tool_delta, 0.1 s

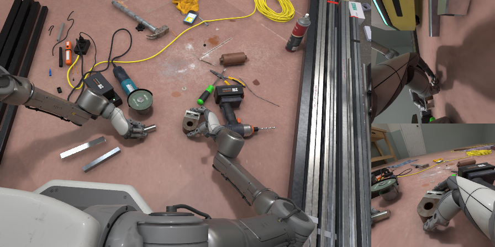R 50 913 565, -70 68 23, 21 -12 97, 92, tips 10 -1 134, 25 109 136, 6 105 135, -11 104 131. L -147 925 532, 74 62 28, -36 0 93, 10, tips 15 -31 134, 16 -69 136, 7 -47 81, -11 -44 71. Camera 941, 2 85 52, 100 -3 0

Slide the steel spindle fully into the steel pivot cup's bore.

R500500500500500500485t500518501i499490502m500493500r500496501 L500500500500500500490t502477492i504525490m500500496r500500497
